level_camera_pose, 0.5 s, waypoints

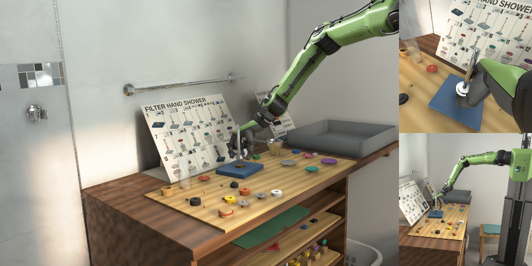R 125 357 1245, -21 93 -29, -81 0 59, 34, tips 15 13 124, 15 80 126, 7 44 74, -10 40 66. Base. Camera 427, -1 21 98, 100 6 0
R531589561479593471419500559034t500500500i500500500m500500500r500500500 B500500500

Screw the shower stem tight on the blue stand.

R531589561479593471419500559020t500509500i500489500r500500499
